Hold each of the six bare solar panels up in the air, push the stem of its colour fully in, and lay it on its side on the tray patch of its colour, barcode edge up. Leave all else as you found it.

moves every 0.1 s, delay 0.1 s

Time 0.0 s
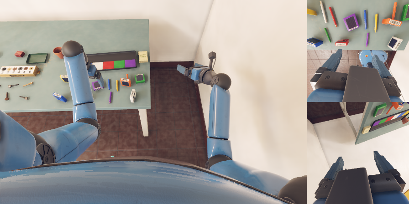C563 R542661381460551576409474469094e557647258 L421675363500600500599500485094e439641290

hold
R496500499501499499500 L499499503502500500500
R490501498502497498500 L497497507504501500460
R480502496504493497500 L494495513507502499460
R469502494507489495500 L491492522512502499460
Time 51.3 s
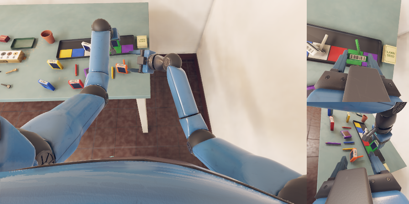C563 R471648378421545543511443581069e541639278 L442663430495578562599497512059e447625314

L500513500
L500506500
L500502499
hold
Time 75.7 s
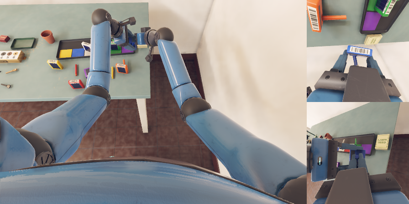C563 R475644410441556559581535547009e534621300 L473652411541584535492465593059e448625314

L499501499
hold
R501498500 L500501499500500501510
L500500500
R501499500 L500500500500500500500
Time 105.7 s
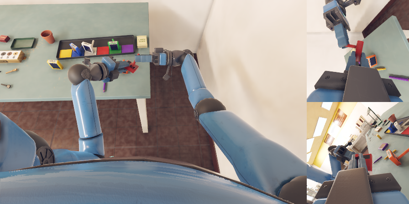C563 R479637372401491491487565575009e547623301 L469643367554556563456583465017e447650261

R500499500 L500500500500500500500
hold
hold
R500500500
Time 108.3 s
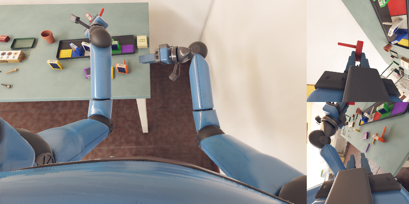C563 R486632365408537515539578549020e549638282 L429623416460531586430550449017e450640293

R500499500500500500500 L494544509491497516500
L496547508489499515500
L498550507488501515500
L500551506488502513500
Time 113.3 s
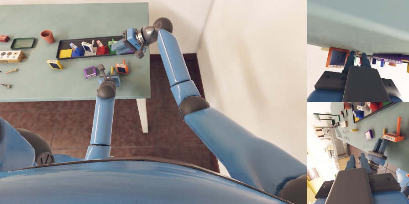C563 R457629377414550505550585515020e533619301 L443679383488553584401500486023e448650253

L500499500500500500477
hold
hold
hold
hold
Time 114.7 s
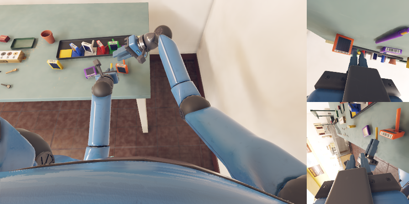C563 R457638375412548498547588510020e533619301 L444668380492553584401507487008e448650252

R500519496495497502500 L512462476502501481500
R500509497497498501500 L511467476502501481500
L509476480501501485500
R500501500 L507484486501500489500
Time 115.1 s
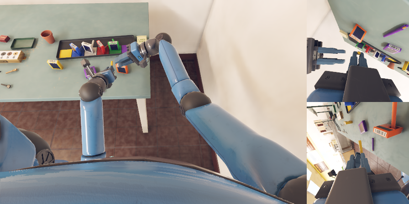C563 R457647373411544490544590504020e533617303 L449651369509550586407536489008e449650244

L504493492501500493500
L501498498
hold
hold
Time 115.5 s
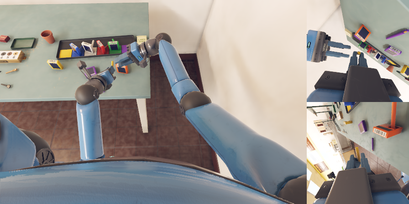C563 R457647374411544490544590504020e533616303 L451648366514549586411544489008e449650241

hold
hold
R495502499
R488505498
R484507498500501500500
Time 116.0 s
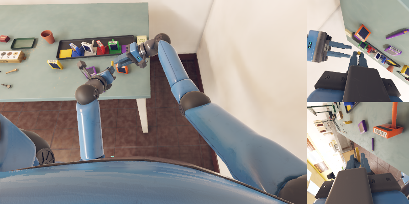C563 R455648373411544490544590504020e533616304 L451648366513549586411544489008e449650242

R483507498
R488505499
R495502500
R499501499
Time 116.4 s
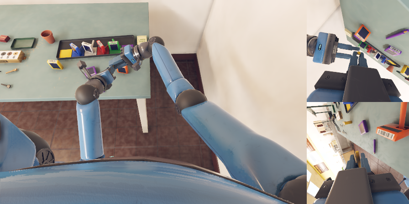C563 R450650373411544490544590504020e530614304 L451648366513549586411544489008e449650241

hold
hold
R500500500499500500480
hold
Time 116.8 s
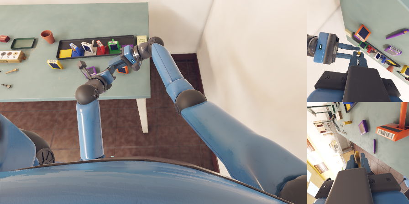C563 R449650373411544490544590504020e529614304 L451648366513549586411544489008e449650241

hold
hold
R500499500
hold
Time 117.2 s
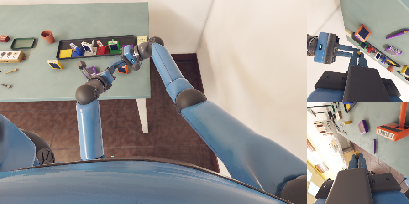C563 R449650373411544490544590503009e529614304 L451648366513549586411544489008e449650241

hold
hold
L500500499500500500511
hold
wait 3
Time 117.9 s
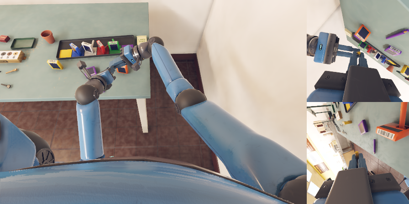C563 R449650373411544490544590503009e529614304 L451648366513549586411544489017e449650241

hold
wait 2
R501500500500501500500 L497494500
R502500501499503500500 L493488501
R503501502496506499500 L485486506499497501500
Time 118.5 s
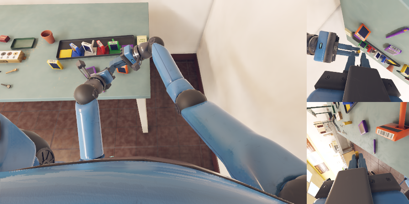C563 R449650373411544491544590502009e529614304 L450646366513549586411544489019e449650242

R504501503495509499500 L476489513499493503521
R505501505495510499500 L467499521498488505500
R505502505494510499500 L461509526498484506500
R505502505494511499500 L459513527498483506500
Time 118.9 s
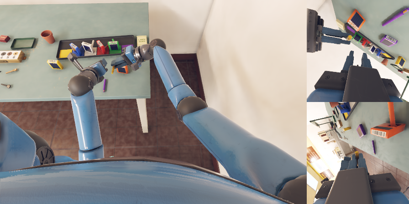C563 R451651375411545500545589489009e531619300 L438644373499551586411539476033e448650250

R505502504495511499500 L459515526498482506500
R505501503495510500500 L459514523498482507500
R505501504494510499500 L460513520498482507500
R506501504494510499500 L461512518498481507500
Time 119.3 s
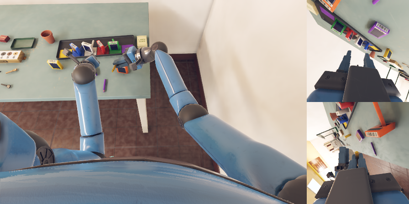C563 R454652376412547510543587474009e533624296 L419650384472552580417529452040e447650262

R506502504494510499500 L462511516497481507500
R506502504494511499500 L464509513497482507500
R505501504495511499500 L465508511498482507500
R505502504495510499500 L466508509498482507500
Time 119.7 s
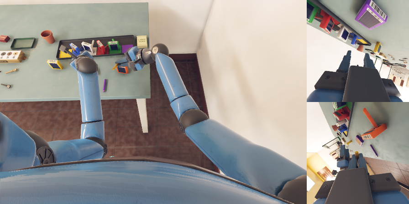C563 R456652378415549520539583460009e534627292 L403655390446551567431519430040e445647273

R506501504495510499500 L468507507497482507500
R506502504494510499500 L471506505497482507500
R506502504494511499500 L473506504498482507500
R506501504494511499500 L475505502498482507500
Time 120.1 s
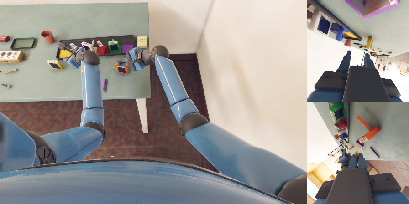C563 R459653380420553528533578447009e534630290 L389658394425547547451510413040e443643286

R506502503495510499500 L477503501498482507500
R505502503495508499500 L480502500497482506500
R504501502496507499500 L482502499497482506500
R502500502498505499500 L486501498498484506500
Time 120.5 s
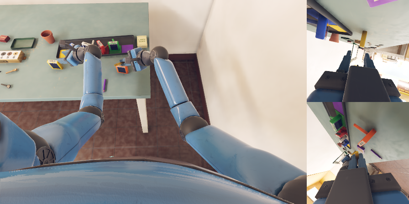C563 R461654382425557535526573437009e534631288 L379660394411540523476503403040e442636299

L490500498499488505500
R500499500 L495500499499493503500
L498500499499497501500
hold
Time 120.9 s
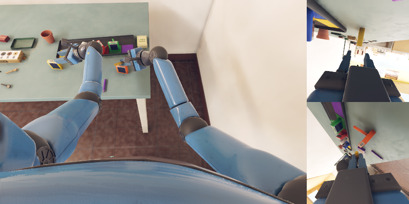C563 R462654382427558537524572435009e534632287 L375660393406534508492500400040e440628310

hold
hold
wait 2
L496506500
L491512500
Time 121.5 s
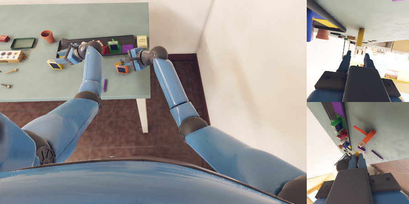C563 R462654382427558537524572435009e534632287 L375660393406534508492500400040e440628311

L487518501
L486520501
L488517501
L492511501
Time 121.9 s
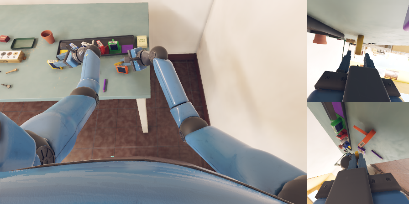C563 R462654382427558537524572435009e534632287 L370667394406534507492500400040e438625314

L497505500
hold
L500500499
L500500500500499500468
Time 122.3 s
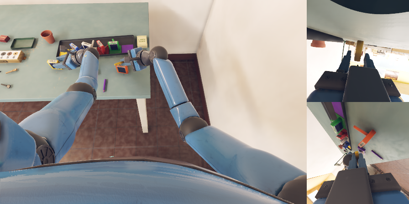C563 R462654382427558537524572435009e534632287 L368671394406534508492500400040e436623316

hold
hold
hold
hold
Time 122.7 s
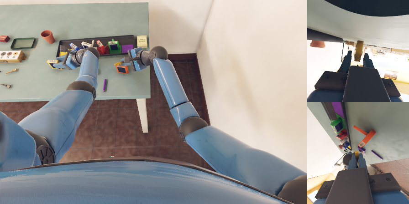C563 R462654382427558537524572435009e534632287 L367671394406534507493500400029e436621317

hold
hold
hold
R502501504499501500500 L500494500
R504503510498503499500 L502489500500502500500
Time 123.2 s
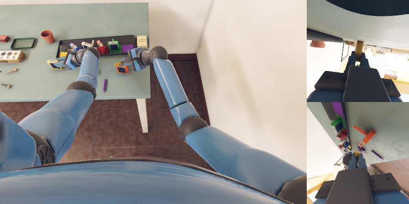C563 R462654382427558537524572435009e534632287 L368670394406534507493500400017e436621317

R506506519496505498500 L509485499500505502500
R508509526494507497500 L517483498499508504500
R507508527494507497500 L526484497498512507500
R504507524495507497500 L533487496497515509500
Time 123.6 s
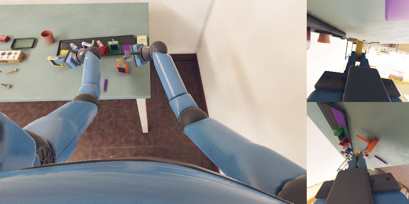C563 R464658392432562538521566428009e533626293 L373664394406531516483498401017e439630309

R497504516497505497500 L536489496497516509500
R491500506499503498500 L536489496497517509500
R492499501 L536490496497517510500
R495499499 L537490496497517509500
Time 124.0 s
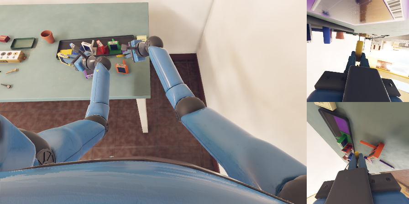C563 R463659397436566539518563424009e530619300 L387660392409521535463491408017e445641292

L538490497497517509500
L538490497497517509500
L537490496497516509500
L537490496497516509500
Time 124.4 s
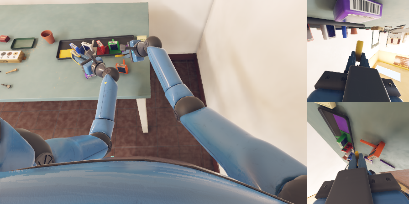C563 R462659397436566540518563424009e529619300 L406655391420511559440478423017e449646277

L538491496497517509500
L538491496497517508500
L538491495497517508500
L539491495497517509500
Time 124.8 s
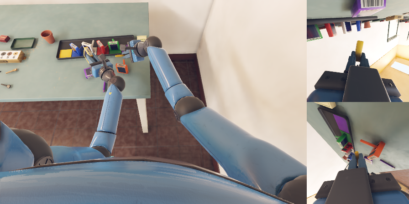C563 R462659397436566540518563424009e529619300 L423651389437505577426466442017e450649265

L539491495497517509500
L539491495497517508500
L539492495497517508500
L536492496498516508500
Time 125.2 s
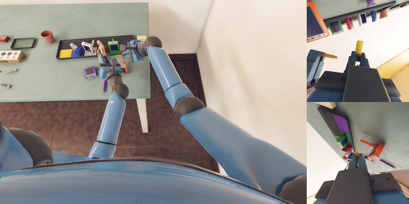C563 R462659397436566540518563424009e529619300 L440647387458503591419453464017e449650256

L528494496498512506500
L518496497499508504500
L509498499500504502500
L503499500
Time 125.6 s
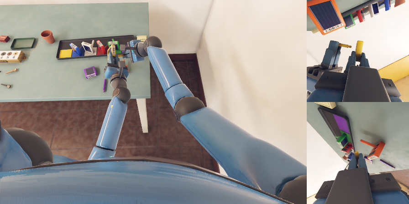C563 R462659397436566540518563424009e529619300 L451645385473502596419446478017e448650251

hold
hold
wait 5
R499499499 L501500501
R498498498499499500500 L502501501
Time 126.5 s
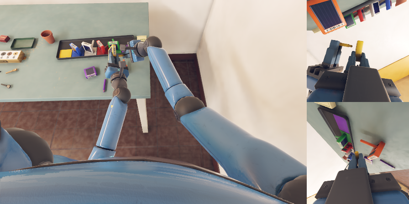C563 R462659397436566540518563424009e529619300 L451645385473502596419446479017e448650251

R497498498 L503501501
R497498499 L503501502
R498498499
R499498499 L501500500
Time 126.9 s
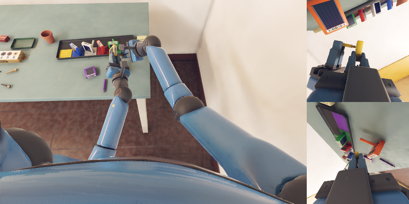C563 R460659397436567538519562424009e528618300 L453645386473502596419446478017e448650252

R499499498 L502500500
R499499498 L502500501
R498499499 L502501501
R498498499 L502501501
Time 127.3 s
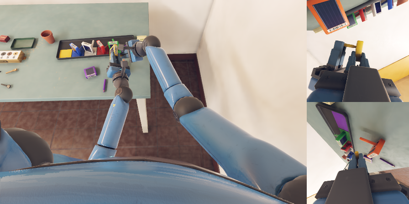C563 R460658396436567539519562424009e528619300 L453646386473502596419446478017e448650253

hold
hold
hold
R497498497500499501500 L503502502500502500500
R495497496 L505503503499503499500
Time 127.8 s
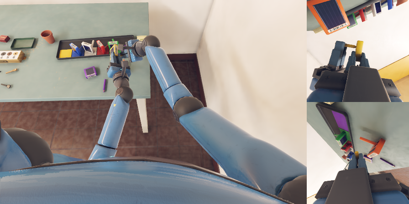C563 R460658396436567539519562424009e528618300 L453646386473502596419446478017e449650253

R493496495 L506503504499503499500
R492495494500498502500 L507503504
L507503504
hold
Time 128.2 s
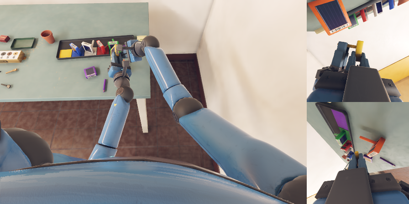C563 R459658396436567539519562424009e528619299 L454646387474502596419445479017e449650253

R493496495499498502500 L506502504
R493496496 L505502504
R495497497 L503501502
R497498498500499501500 L501500501500502498500
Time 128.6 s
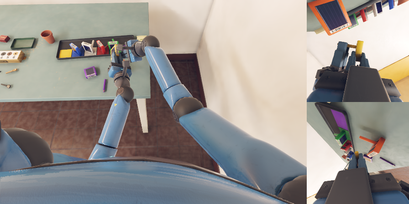C563 R459658396436567539519562424009e528619299 L454646387473502596419445479017e449650253

R499499499501500500500 L500499500500500499500
R501500500 L499498499501499500500
R502500501500500500500 L499498499
L499499499
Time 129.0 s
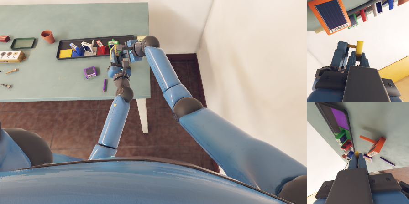C563 R459658396436566539519563424009e528619299 L454646387474502596419446479017e449650253

L499499499500499500500
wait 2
R501500500500501499511
L500500500500500500500
R501500500500500500500
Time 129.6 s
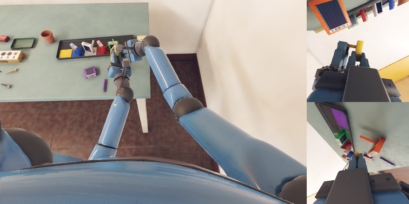C563 R459657396436566539519562424009e528619299 L454646387473502596419446478017e449650253

hold
hold
hold
hold
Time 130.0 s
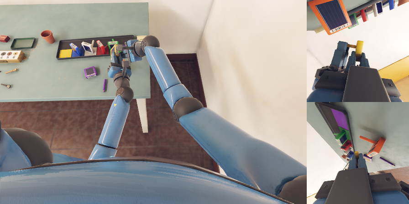C563 R459658396436567539519562424009e528619299 L454646387474502596419446479017e449650253

hold
hold
R504496497
R508491495 L499499500
R509486492501498500500 L496498500500499500500
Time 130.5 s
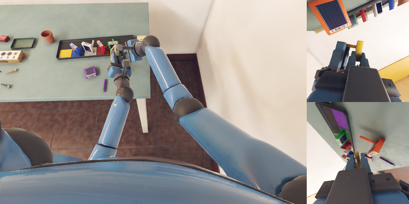C563 R460657395436567539519562424020e528620299 L454646387473502596419446479017e449650253

R506482490503496500500 L489496501501497499500
R499484490505494500500 L475494504502494497500
R491486492506492501500 L460492507503491495500
R487487493507490501500 L450490509504488493500
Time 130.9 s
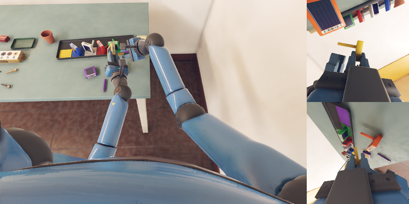C563 R462650392434565538523566428020e530623296 L448645388469501595419448474017e449650254

R487487493507490501500 L445490510504487493500
R488487493507490501500 L444491510504487493500
R488487492507490501500 L444492510504487492500
R488487492507491501500 L444494512505487491500
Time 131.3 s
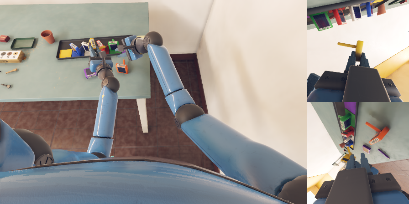C563 R457645389428561535531572438020e530623295 L428641392454500589420457459017e449650261

R487488493507491501500 L445497514505487490500
R487488493507490501500 L446501516504487489500
R488488492507490500500 L447505518504487488500
R490489493506492500500 L449509521503488487500
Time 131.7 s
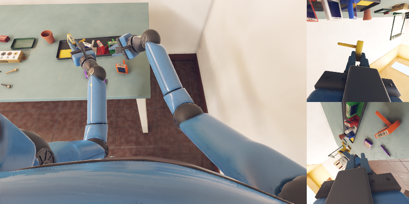C563 R451639385422555530539580454020e528622296 L400640399436502577425474439017e446647274

R492491495504494501500 L451514522502488487500
R495495497502497501500 L457521524501489486500
R498498499501499500500 L464528525500489485500
L475535524497490485500
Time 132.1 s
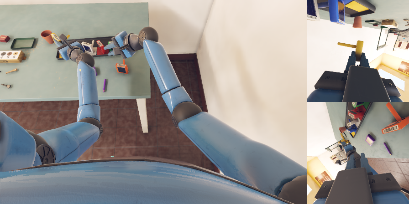C563 R447636383419553526542583463020e527622296 L378646408425513565434491425017e439640292

L486541521495492486500
L495539514496495489500
L500533507497498493500
L502523503
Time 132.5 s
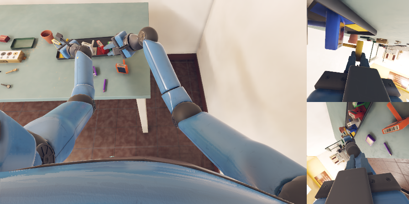C563 R447636383419553526543583463020e527621296 L370662417422531554443499418017e435628309

L502513501
L501506500
hold
hold
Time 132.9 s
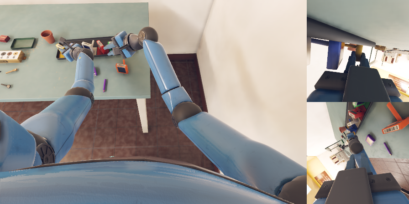C563 R447636383419553526543583463020e527621296 L371670418422534553443500418017e434625313

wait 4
L500500500500500500511
hold
hold
hold
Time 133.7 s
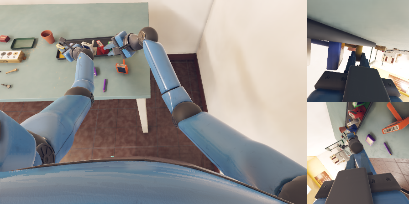C563 R447636383419553526543583463020e527621296 L371670418422534553443500418017e434625313

hold
hold
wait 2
L502493498
L505486496
